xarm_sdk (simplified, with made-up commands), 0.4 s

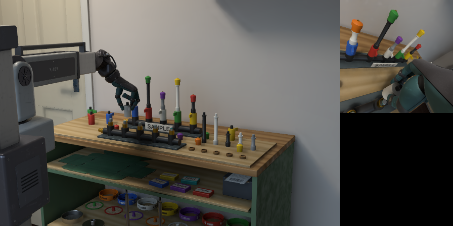R 718 -75 984, 1 1 -100, 56 -83 -1, 21, tips 15 27 122, 24 62 123, 6 64 123, -8 29 64, -17 31 56. Base. Camera -946 -863 1384, 92 33 -23, 34 -94 -1
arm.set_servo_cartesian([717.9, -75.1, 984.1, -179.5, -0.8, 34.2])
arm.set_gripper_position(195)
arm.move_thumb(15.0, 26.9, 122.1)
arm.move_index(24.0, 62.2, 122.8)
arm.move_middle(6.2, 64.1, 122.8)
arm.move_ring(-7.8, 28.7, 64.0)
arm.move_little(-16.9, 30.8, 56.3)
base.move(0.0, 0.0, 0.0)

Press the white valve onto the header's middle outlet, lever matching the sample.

arm.set_servo_cartesian([706.3, -99.9, 986.9, -179.6, -0.5, 16.8])
arm.set_gripper_position(60)
arm.move_thumb(19.0, 57.4, 109.0)
arm.move_index(21.1, 46.3, 117.8)
arm.move_middle(5.5, 48.3, 115.9)
arm.move_ring(-8.6, 29.2, 63.3)
arm.move_little(-16.1, 30.8, 57.8)
